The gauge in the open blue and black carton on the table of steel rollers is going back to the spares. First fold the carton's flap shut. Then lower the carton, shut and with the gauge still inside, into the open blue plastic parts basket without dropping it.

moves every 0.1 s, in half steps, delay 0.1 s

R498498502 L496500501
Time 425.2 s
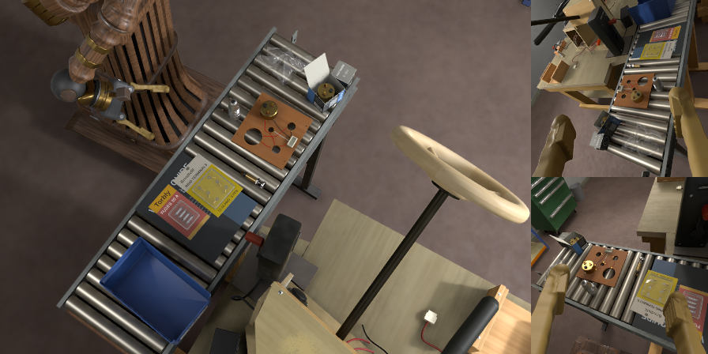C571 R449842405584554497470542414100e439762447 L500827502512549414405532505100e489785625

hold
hold
hold
hold
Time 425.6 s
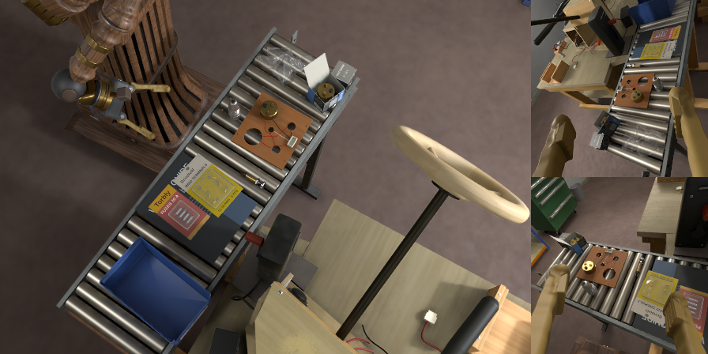C571 R449842405584555497470542414100e440762447 L499827502511549414405531506100e489785625

hold
hold
hold
hold
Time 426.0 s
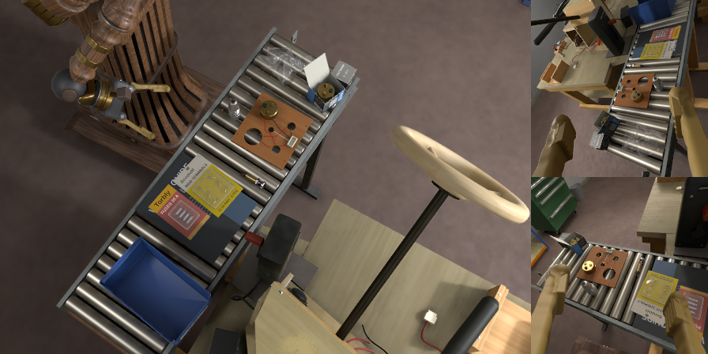C571 R449842405584555497470542414100e440762447 L499827502511549414405531506100e489785625

hold
hold
hold
hold
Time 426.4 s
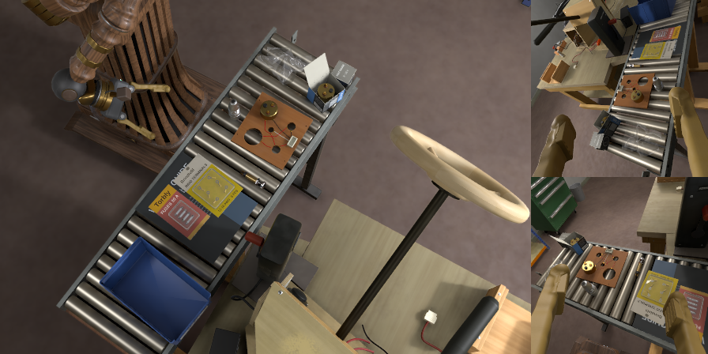C571 R449842405584555497470542414100e440762447 L499827502511549414405531506100e489785625

hold
hold
hold
hold
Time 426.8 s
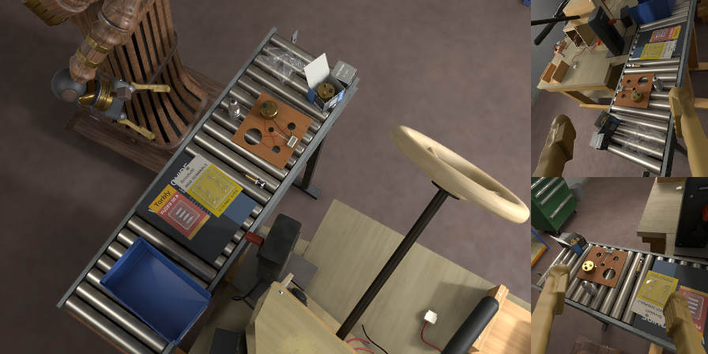C571 R449842405584555497470542414100e440762447 L499827502511549414405531506100e489785625

hold
hold
hold
hold
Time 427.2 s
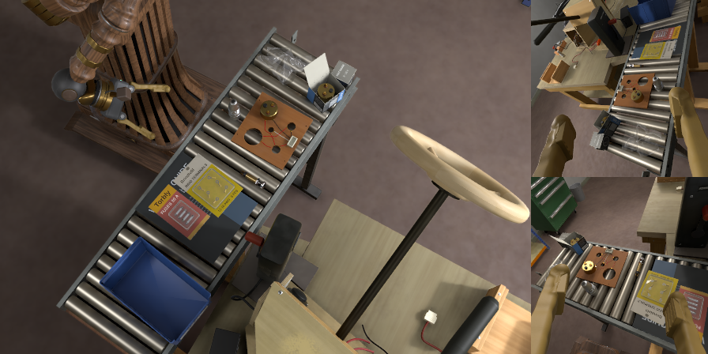C571 R449842405584555497470542414100e440762447 L499827502511549414405531506100e489785625

hold
hold
hold
hold
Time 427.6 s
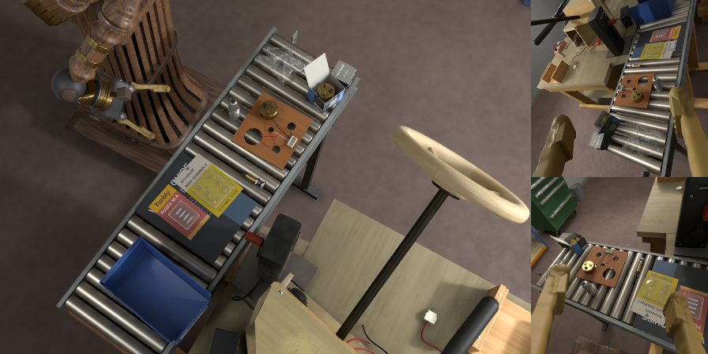C571 R449842405584555497470542414100e440762447 L499827502511549414405531506100e489785625

hold
hold
hold
hold
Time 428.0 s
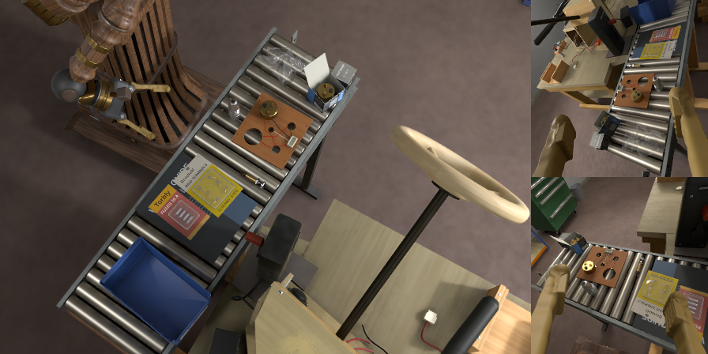C571 R449842405584555497470542414100e440762447 L499827502511549414405531506100e489785625

hold
hold
hold
hold
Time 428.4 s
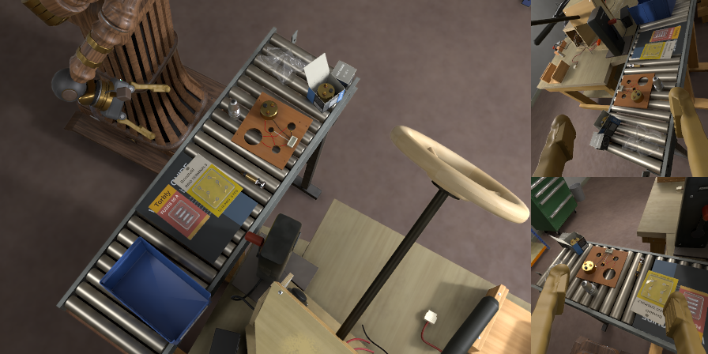C571 R449842405584555497470542414100e440762447 L499827502511549414405531506100e489785625

hold
hold
hold
hold
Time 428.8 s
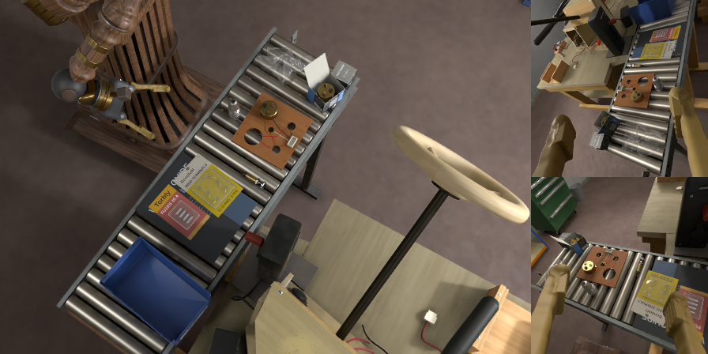C571 R449842405584555497470542414100e440762447 L499827502511549414405531506100e489785625

hold
hold
hold
hold
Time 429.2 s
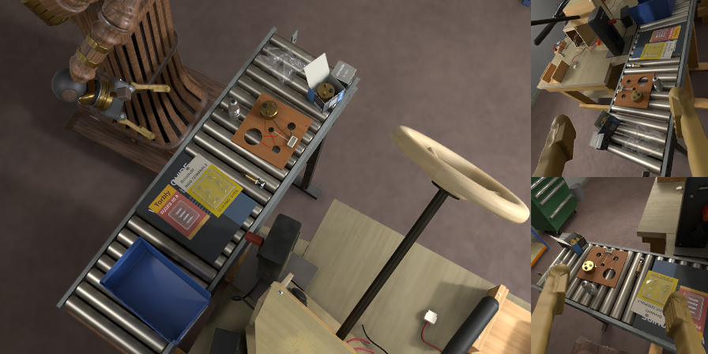C571 R449842405584555497470542414100e440762447 L499827502511549414405531506100e489785625

hold
hold
hold
hold
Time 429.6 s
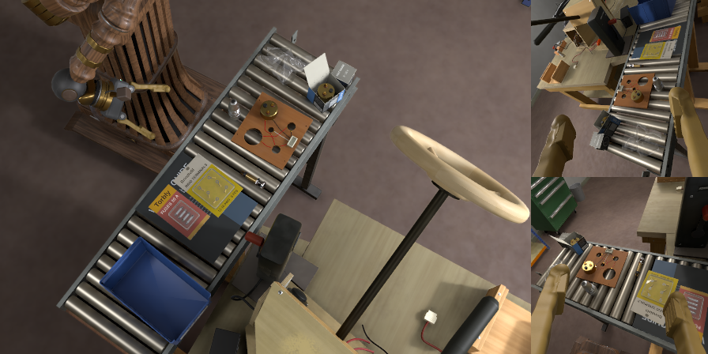C571 R449842405584555497470542414100e440762447 L499827502511549414405531506100e489785625

hold
hold
hold
hold
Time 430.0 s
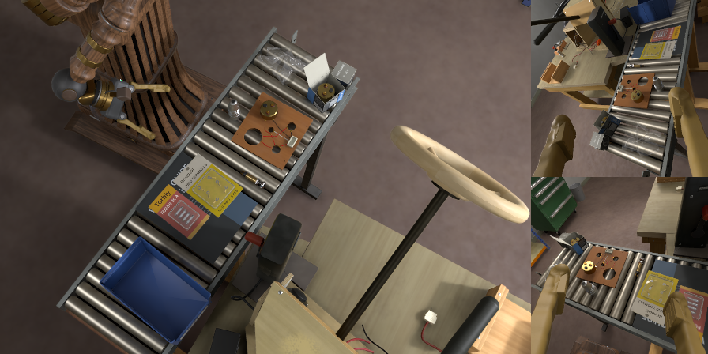C571 R449842405584555497470542414100e440762447 L499827502511549414405531506100e489785625

hold
hold
hold
hold
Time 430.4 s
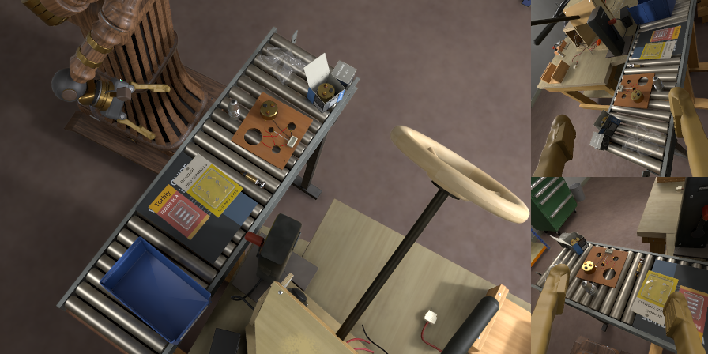C571 R449842405584555497470542414100e440762447 L499827502511549414405531506100e489785625

hold
hold
hold
hold
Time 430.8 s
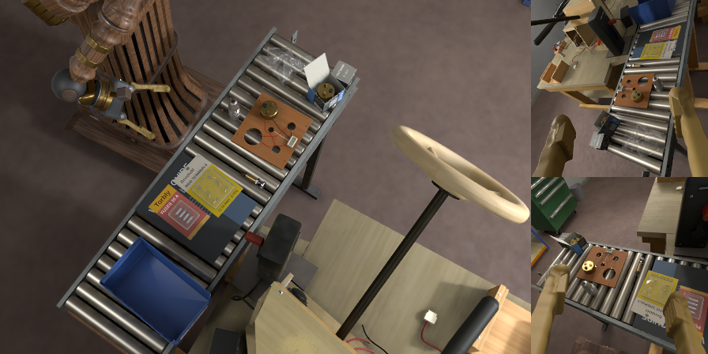C571 R449842405584555497470542414100e440762447 L499827502511549414405531506100e489785625

hold
hold
hold
R494500501
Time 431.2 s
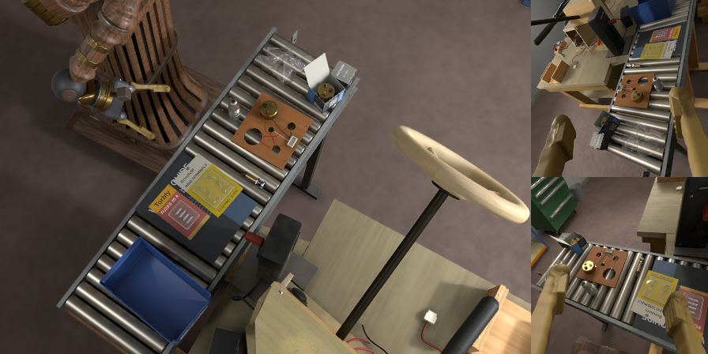C571 R449842405584555497470542414100e440762447 L499827502511549414405531506100e489785625

R494506501e513518507 L494506501e515492474
R494518501e513530507 L494518501e515504476
R494534501e513546507 L494534501e515520476
R494548501e513558505 L494548501e517534475
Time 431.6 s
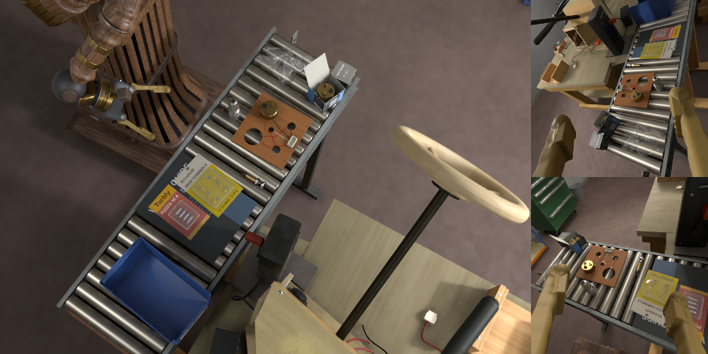C571 R449844405584555497470542414100e440763447 L499829502511549414405531505100e489785625

R494560501e515566499 L494562501e519544475
R494558501e514566501 L494560501e519544475
R496556501e513564505 L494558501e517542477
R496550501e513562509 L492552500e515538476
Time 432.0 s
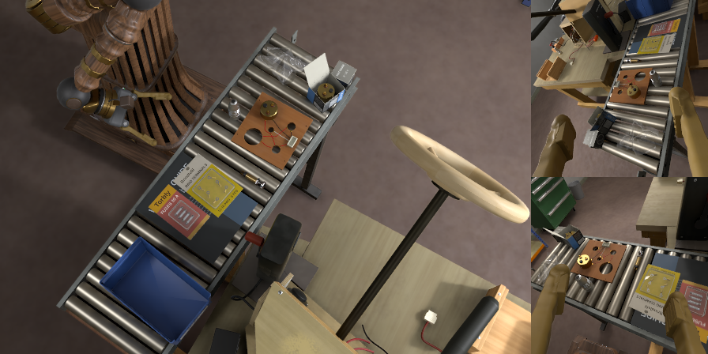C571 R449854405584555497470542414100e440771446 L500838502512549414405531505100e489794625

R493548503e510560510 L492550500e513536476
R494548501e510562510 L492550500e513538476
R494550501e510562510 L494550501e512540478
R494552501e511564508 L494552501e512540478
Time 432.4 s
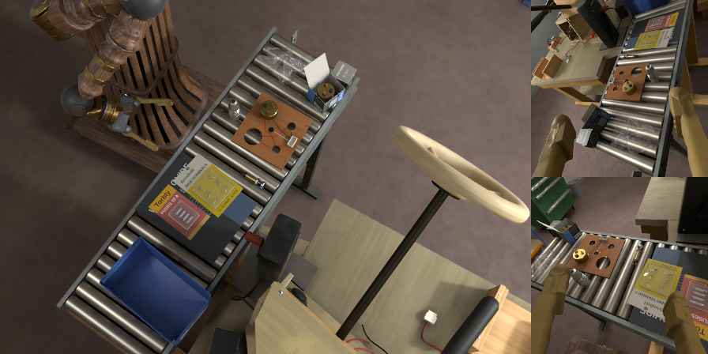C571 R449862405584555497470542414100e440780446 L499847502511549414405531505100e490803625

R496552501e511564508 L496552501e512540478
R496552501e511564508 L496554501e514540478
R496550501e511562508 L496550501e512540478
R496550501e511562508 L496550501e514540478
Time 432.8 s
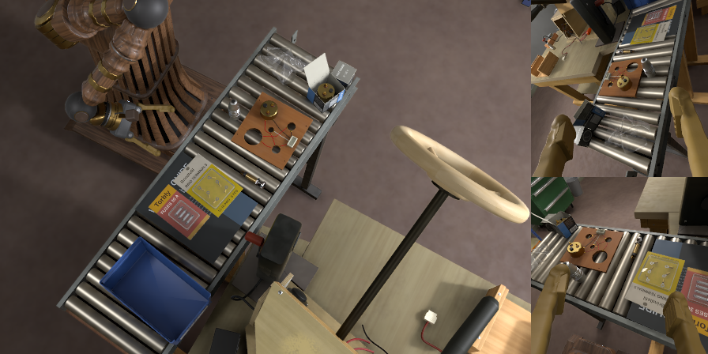C571 R449871405584555497470542414100e440789446 L499856502511550414405531506100e490812625

R496550501e511562506 L496550501e514540478
R494548499e511560508 L496548499e512538478
R494540499e509556516 L496540499e508532479
R496526499e507544518 L496526499e506518479
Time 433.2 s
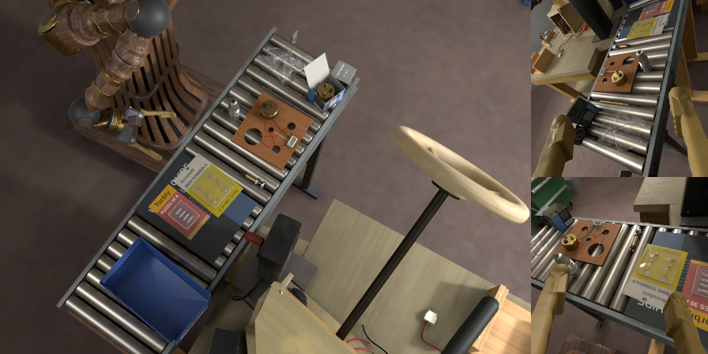C571 R449880406584555497470542414100e440798446 L499865502511550414405531506100e490821625

Re509528516
L498502502
hold
hold
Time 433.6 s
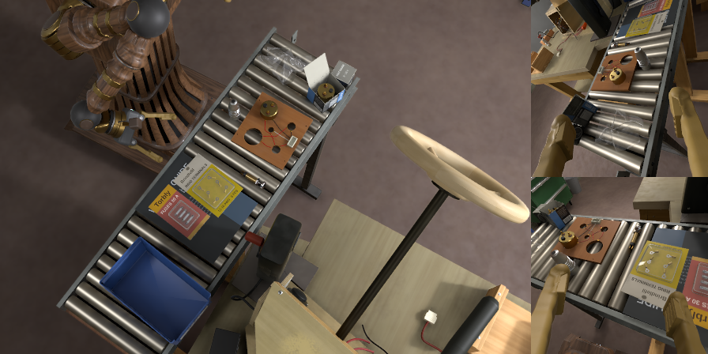C571 R449882405584555497470542414100e440802448 L499867502511550414405531506100e489824625

hold
R513500517496492501500e500494520
R534500537494484501500e489478537
R563502565489474504500e480462563
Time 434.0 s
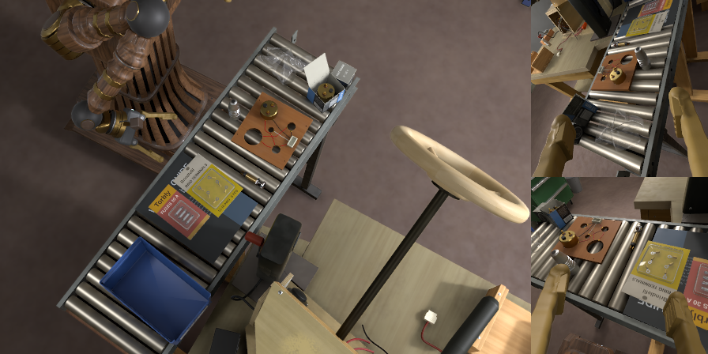C571 R450883406584555498471541413100e439801448 L499867502511550414405531506100e489824625

R581502587485468505500e475460577
R593504599482464507500e472462580
R596504604482462507500e471468568
R598504604482460507500e470474551
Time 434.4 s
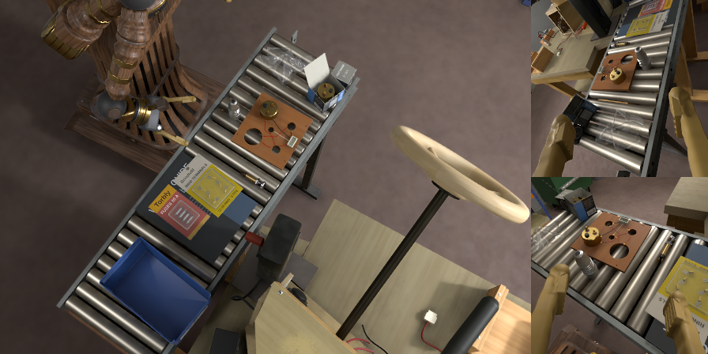C571 R465883420581558509487533406100e434793460 L499867502511550414405531506100e489824625

R601502603481460504500e472478531
R603502603481460504500e475484512
R603502603483460505500e483490491
R603500603483460505500e493496472
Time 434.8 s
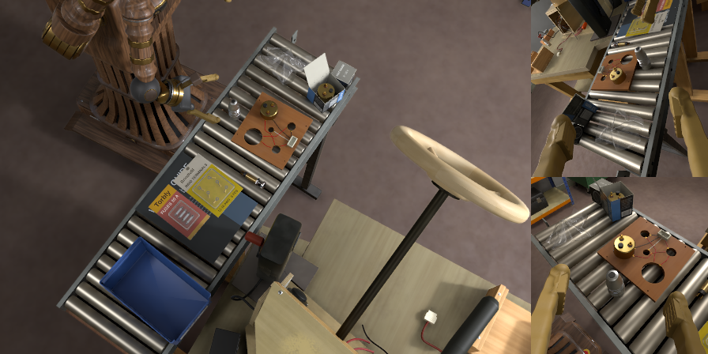C571 R482885438576562520508522403100e426787469 L499867502511550414405531506100e489824625

R603500603483458505500e505502454
R603500603483458505500e517512440
R603502603483460505500e530524430
R603502603483460503500e547536444
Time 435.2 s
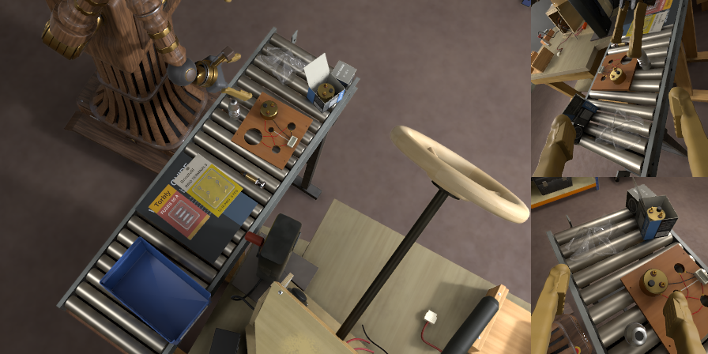C571 R499885455567568531531513406100e423785466 L499867502511549414405531506100e489824625

R603500601483460503500e564548463
R601500599483460503500e578558495
R600502596483462503500e585566514
R584504583485468503500e581568522
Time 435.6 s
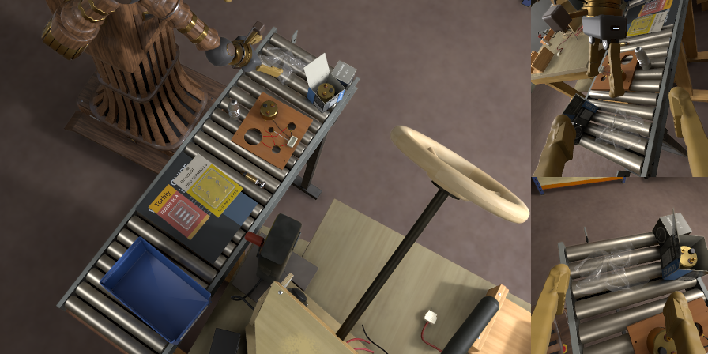C571 R517886472557573538552505415100e428789461 L499867502511550414405531505100e489824625

R567504568487474502500e570562517
R539502542e553550508
Re539536499
R503498507500498500500
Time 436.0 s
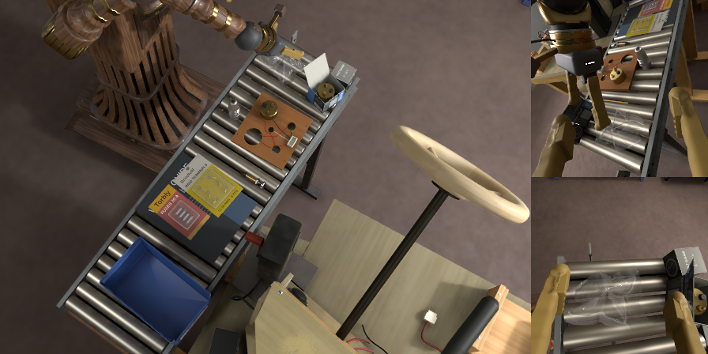C571 R528886483550577541563500423100e437796465 L499867502511550414405531506100e489824625

hold
hold
hold
R496498499
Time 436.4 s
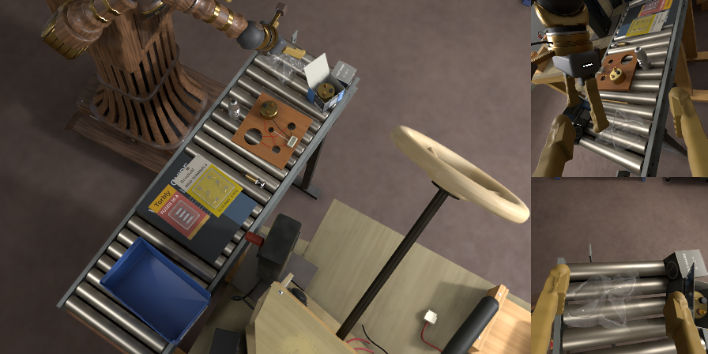C571 R528886483549577541564500423100e437796465 L499867502511549414405531506100e489824625

hold
R494498499
R494496499
hold
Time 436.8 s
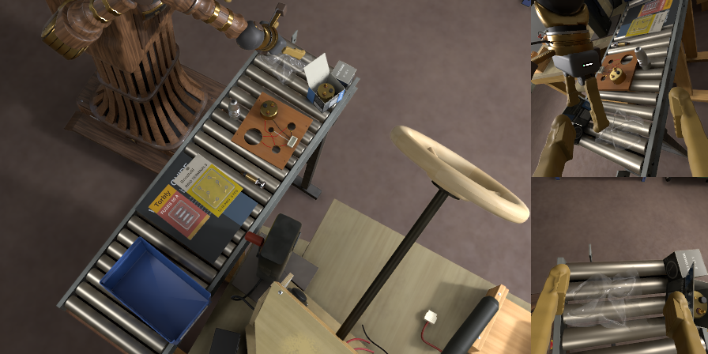C571 R528886483549577541564500423100e437796465 L499867502511549414405531506100e489824625

hold
hold
R520512492e539544475
R544524482e558568460
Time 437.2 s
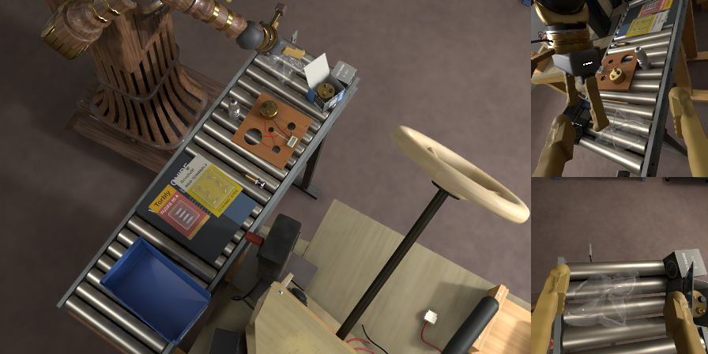C571 R528886483549577541564500423100e437796465 L499867502511549414405531506100e489824625

R570528464e571588457
R579520450e573596467
R577516437
R570520434
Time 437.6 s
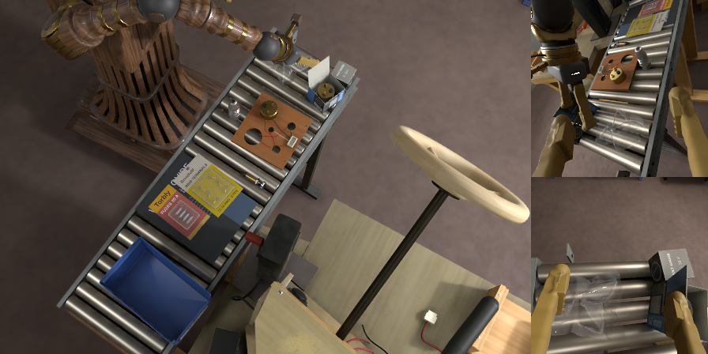C571 R540890477549577541564501423100e444804460 L499867502511550414405531505100e489824625

R554534439
R538544452
R520546469
R510540481
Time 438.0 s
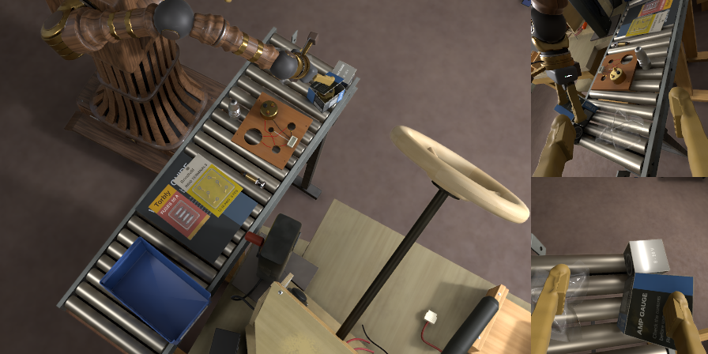C571 R550896467549577542564501423100e452816456 L499867502511550414405531505100e489824625

R504530491
R499520494
hold
R497502495
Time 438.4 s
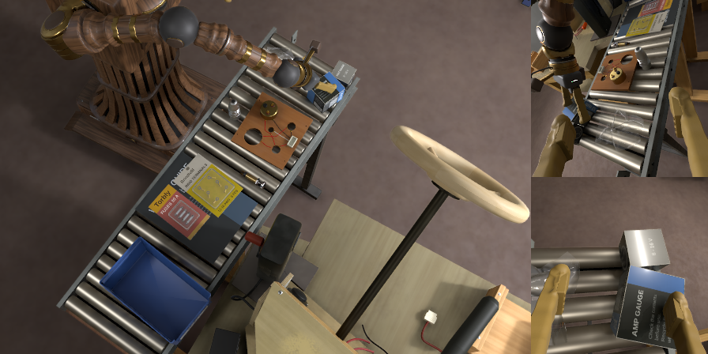C571 R551902465549577541564500423100e454822454 L499867502511549414405531506100e489824625

R502492490
R510484481
R523480466
R527484456
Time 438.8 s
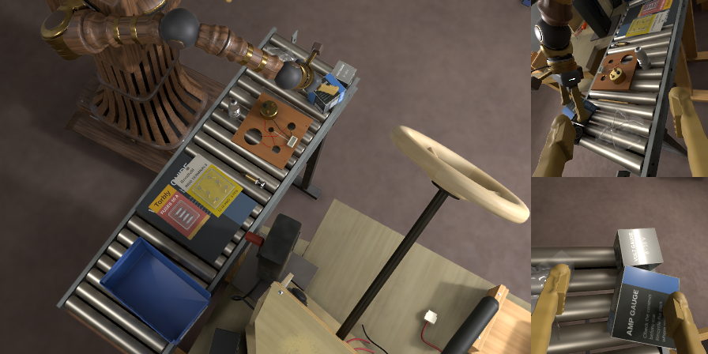C571 R553900463549577541564500423100e455823454 L499867502511550414405531506100e489824625

R519492465
R506496481
hold
hold
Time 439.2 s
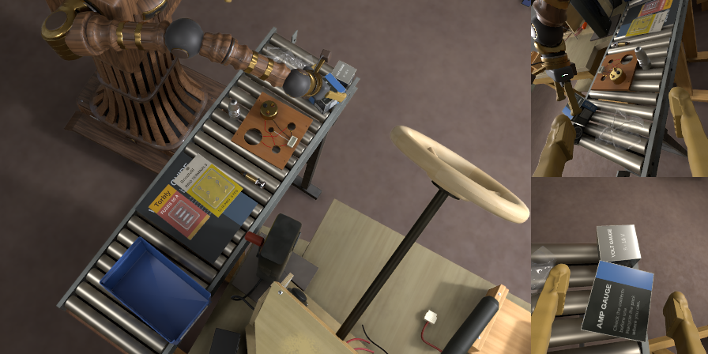C571 R558899457549577541564500423100e457830452 L499867502511550414405531506100e489824625

hold
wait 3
R491498504
hold
hold
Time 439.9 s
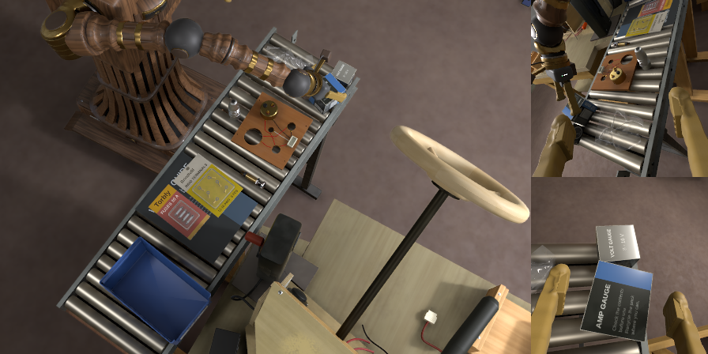C571 R558899457549577541564500423100e457830452 L499867502511550414405531506100e489824625

hold
hold
R491510502
R493524503
R495540503
